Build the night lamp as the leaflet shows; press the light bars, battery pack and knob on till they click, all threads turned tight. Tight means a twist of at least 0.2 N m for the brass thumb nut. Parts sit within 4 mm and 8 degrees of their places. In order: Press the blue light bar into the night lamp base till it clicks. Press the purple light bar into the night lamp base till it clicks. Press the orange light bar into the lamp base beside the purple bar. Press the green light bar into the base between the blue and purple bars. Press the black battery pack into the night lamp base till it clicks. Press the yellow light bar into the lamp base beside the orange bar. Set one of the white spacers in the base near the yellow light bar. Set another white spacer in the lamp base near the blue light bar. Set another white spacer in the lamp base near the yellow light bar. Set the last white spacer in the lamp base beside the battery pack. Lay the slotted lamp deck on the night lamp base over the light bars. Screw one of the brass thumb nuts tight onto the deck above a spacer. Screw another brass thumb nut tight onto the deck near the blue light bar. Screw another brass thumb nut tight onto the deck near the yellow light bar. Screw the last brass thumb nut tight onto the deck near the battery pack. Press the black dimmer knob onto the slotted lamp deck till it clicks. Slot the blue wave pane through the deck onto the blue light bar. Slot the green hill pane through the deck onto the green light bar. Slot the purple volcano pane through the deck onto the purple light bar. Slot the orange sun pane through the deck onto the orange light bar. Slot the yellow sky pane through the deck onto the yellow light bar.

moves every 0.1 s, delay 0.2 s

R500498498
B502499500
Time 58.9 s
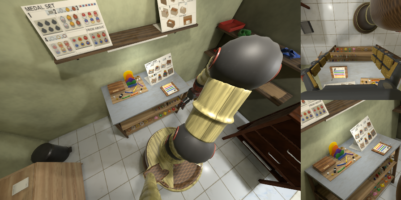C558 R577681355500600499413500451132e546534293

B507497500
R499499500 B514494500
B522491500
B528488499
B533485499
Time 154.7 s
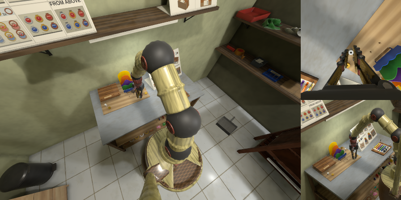C558 R475699387500600500408500540015e507552324

R537472509499495500500
R548477514500492499500
R555485516500489499500
R557492516500488499500
R558496517500487499500
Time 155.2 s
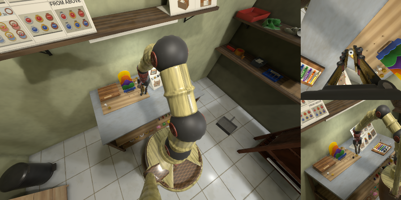C558 R489686392499600500406499533015e516545319

R558498517500487498500
R558499516500488498500
R557500516501489499500
R555502515501490499500
R547503512500493499500
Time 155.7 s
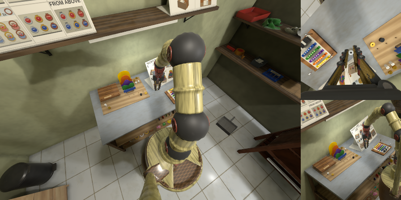C558 R519684401499600500401499510015e529545323

R535504509
R522505506501499498500
R512506503
R504506500
R501505499
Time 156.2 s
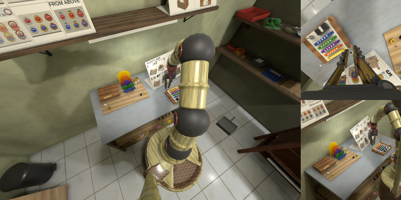C558 R541687407500600500400500500015e537549328

hold
R500500499
hold
hold
hold
hold
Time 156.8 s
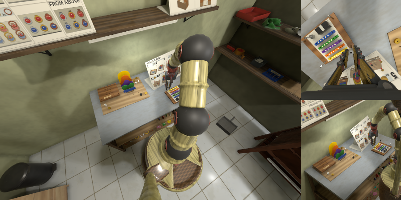C558 R542690408500600500400500500015e538550329

R498498498
hold
R498498498
hold
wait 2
R501500498
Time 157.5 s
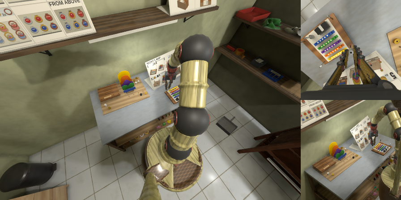C558 R541689407500600500400500500015e537549329

R501502498
R501502499
R500502499
R499502498
R499502498
R500502499
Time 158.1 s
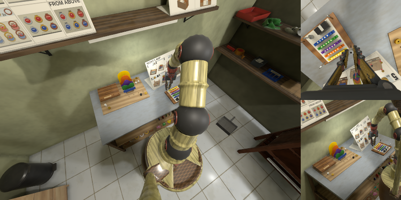C558 R542691407500600500400500500015e538550330

R500503499
Re501501509
hold
hold
hold
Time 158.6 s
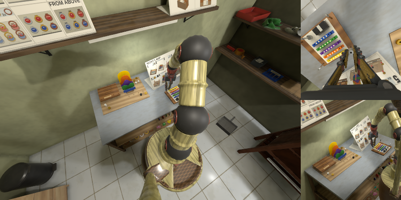C558 R542693407500600500400500500015e538551331

hold
R499504499
R499509499
R500513499
R500514498
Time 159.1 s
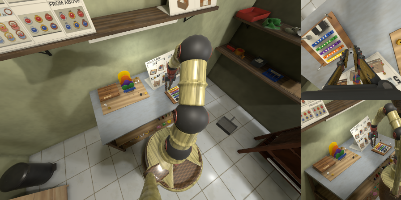C558 R542695407500600500400500500015e538551332

R499513498
R499511498
R500509498
R500507498
R499503499
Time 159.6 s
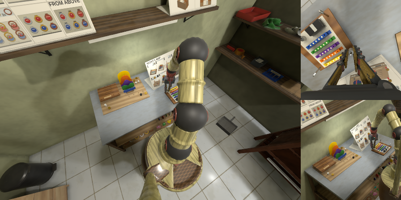C558 R542702407500600500400500500015e538555335

hold
hold
R500498498500500500511
hold
hold
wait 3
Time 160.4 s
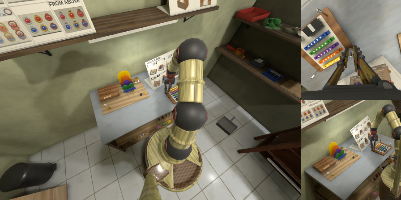C558 R542704407500600500400500500015e538556337

hold
hold
R499497499
R499490499
R499481499
R496470498
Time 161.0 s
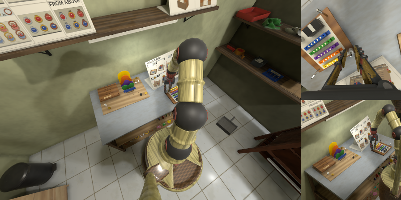C558 R542704407500600500400500500026e538556337

R490465495500500500504
R471472491500499500500
R451485487499497500500
R440494485499495500500
R439496485500493500500
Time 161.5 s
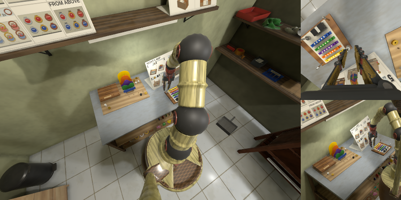C558 R536690406500600501400500499026e534549329

R441498483500490501500
R442498483500487501500
R441498484500486501500
R440499484500485501500
R440499484499485501500
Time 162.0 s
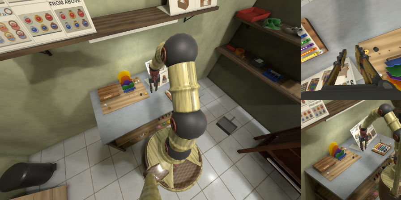C558 R505689398501600500401501484030e522546323

R441499484499485501500
R441499484500485502500
R442499484500485502500
R442499484500485501500
R441499484500484501500
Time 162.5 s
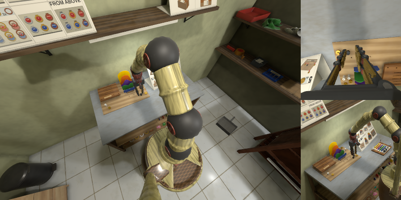C558 R470689388501600500411501455030e505548320

R441499484499484501500
R442499484499485501500
R442499485500485502500
R442499485500485502500
R442499485500487501500
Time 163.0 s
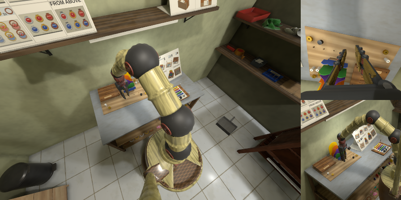C558 R441688381501600500425501434030e493552319

R442500484500489501500
R442501484500492501500
R445503485500494501500
R453505488
R465508490500498502500
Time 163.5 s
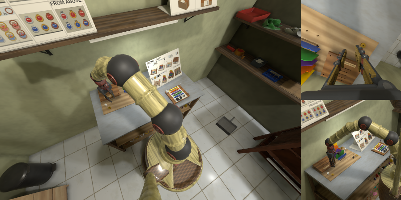C558 R409689373501600500442501419030e476560317

R481510495
R494511498
R501509500
R502507500
hold
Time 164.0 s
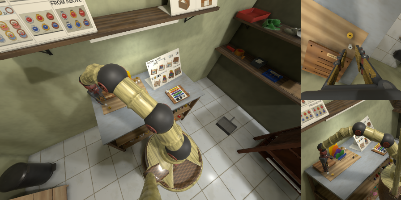C558 R393694369500600500445501417030e467568317

hold
R502498500500500500500
R502498499
R501500500
R502507500
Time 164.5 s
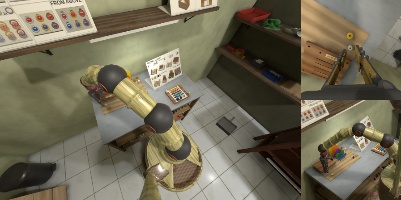C558 R394697369500600500445500417030e466569318

R503514501
R503517500
R502515500
R501511499
R501507499
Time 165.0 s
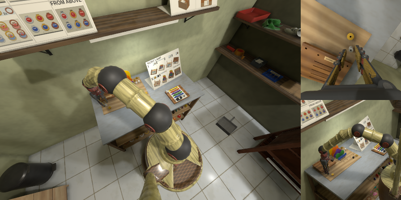C558 R394702369500600500445500417030e465572319

hold
hold
R501498500500500500470
hold
hold
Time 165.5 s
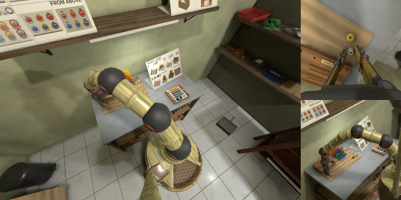C558 R394706369500600500445500417030e464574320

hold
hold
hold
hold
hold
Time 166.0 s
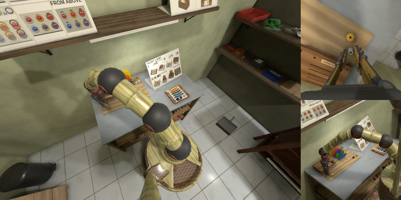C558 R394707369500600500445500417017e464574320

hold
hold
R502497500
R502494500
R502490499
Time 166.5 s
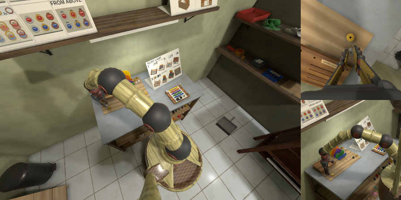C558 R394707369500600500445500417015e464574320

R501485499
R501483499
R501485500
R501489500
R501493500
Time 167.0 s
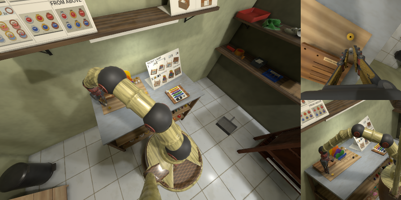C558 R394702369500600500445500417015e465571319

hold
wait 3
R502497500
R503497500
R503498500
hold
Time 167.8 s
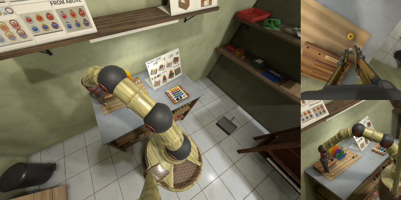C558 R394699369500600500445500417015e466570318

hold
hold
R506488500
R514478501
R529473504500502501500
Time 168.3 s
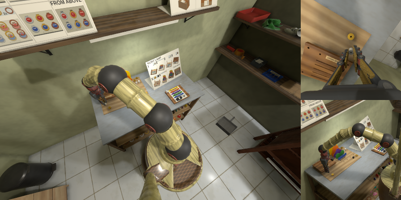C558 R395699369501600500445500417015e466570318

R543476506500503500500
R553480508500505500500
R557485508499507499500
R559490508499509499500
R560493509500511499500
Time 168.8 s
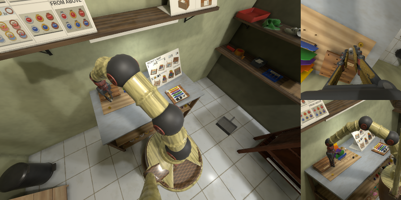C558 R414687372499600501440500420015e479558316

R561494509500513499500
R561494508500514499500
R560496508500516499500
R560497509500517499500
R561498509500517498500
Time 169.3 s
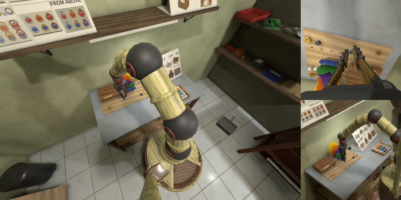C558 R446684377499600500423499436015e497548314

R561498509500516498500
R560498510500516499500
R561499509500517499500
R561500509500517499500
R561499509500517499500
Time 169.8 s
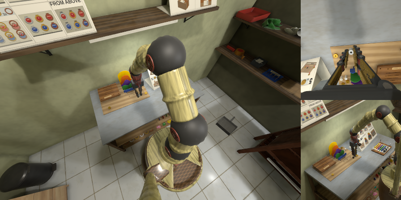C558 R481684382499600500406499466015e514542313

R561499509500517499500
R561498509500516499500
R561499509500516498500
R560499509500517498500
R560499509500517499500
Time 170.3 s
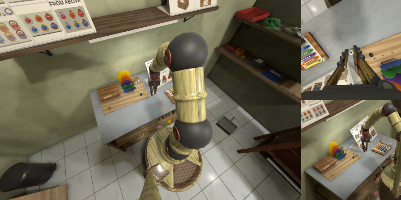C558 R513684387499600500400499496015e527541313

R561499509500516499500
R561499508500516498500
R560499508500517498500
R560499509500516499500
R560499509500514499500
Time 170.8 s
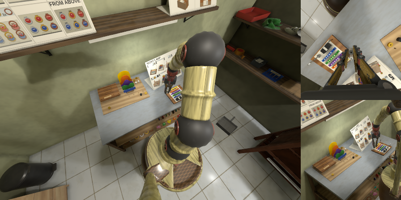C558 R542684391499600500403499524015e536542316

R560500509500512498500
R560500508501510498500
R560501508501508499500
R558501508500505499500
R550502507500503498500
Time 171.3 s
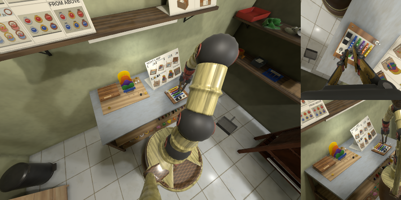C558 R574685396499600500411499546015e549545320

R539502506500502498500
R526503503
R515505501
R507505501
R502505500
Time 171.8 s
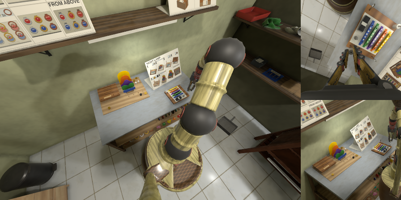C558 R594687399500600499413500550015e560550326

R500502499
hold
hold
hold
hold
R498499499
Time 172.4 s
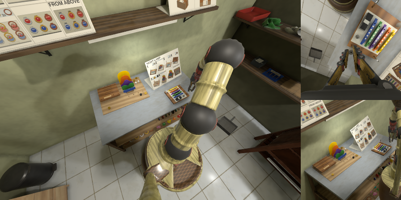C558 R596689400500600500413500549015e561552327

hold
hold
R499498498
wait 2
R499500498
R498501496
R498501496
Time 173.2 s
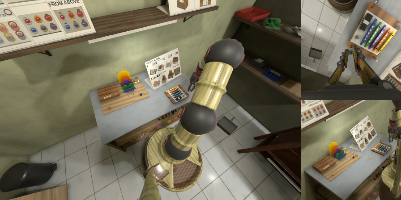C558 R595689400500600500413500549015e561552327

R499500498
R500501499
R500502499
R500502499
R500502499
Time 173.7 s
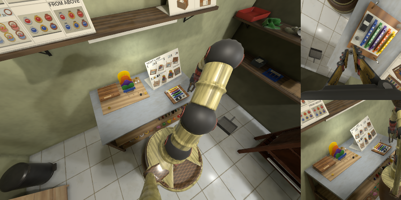C558 R595691399500600500413500549015e561552327

R500502499
R499503498
hold
hold
R500498498
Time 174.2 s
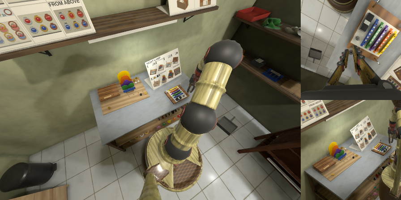C558 R595693399500600500413500549015e562553328

hold
R500499498
R500503499
R499509499
R499513499
R500514499
R500514499
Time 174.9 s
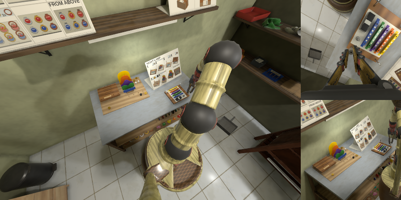C558 R595696399500600500413500549015e563555330

R500511499
R499508498
R499506498
hold
R500500499
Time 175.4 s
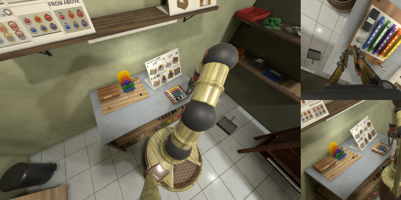C558 R595703399500600500413500549015e564558333

hold
hold
R500497499501500500511
hold
hold
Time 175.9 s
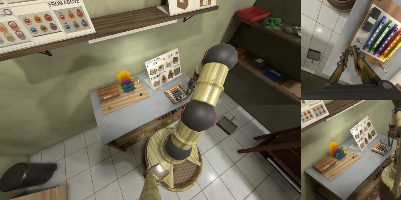C558 R595704399500600500413500549015e564559333

hold
Re503500507
hold
R499499498
hold
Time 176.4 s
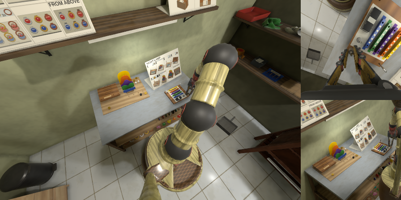C558 R595704399500600500413500549022e564558333

R499497499
R500490499
R500481499
R499471498
R494465499500500500504
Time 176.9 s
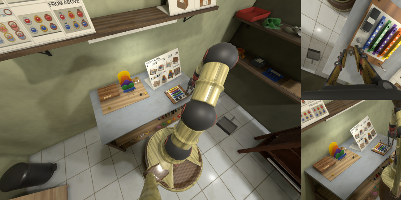C558 R595703399500600500413500549026e564558332

R480469499
R465476501499501500500
R451483502499502500500
R443487502500503500500
R439491501500504501500
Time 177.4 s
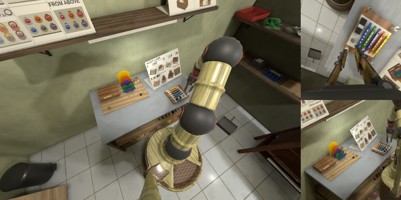C558 R584687400501600500414500550030e554548325

R439493501500505501500
R439496501500506501500
R439497502500506501500
R439498502500506501500
R439499502500506502500
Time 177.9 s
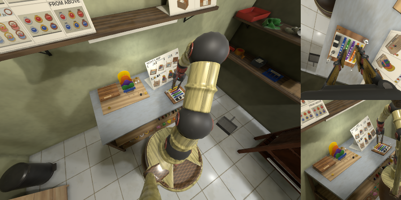C558 R552684401501600500418501558030e540545323

R438499501500506502500
R439499502500507501500
R439499505500507501500
R439499509500506501500
R440498514501506502500
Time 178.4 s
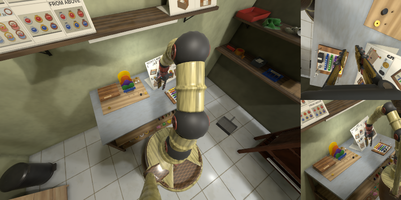C558 R519684403501600500426501567030e527546325

R443499520501506502500
R447499527500507501500
R451499534500507501500
R458499542501506501500
R464500547501505501500
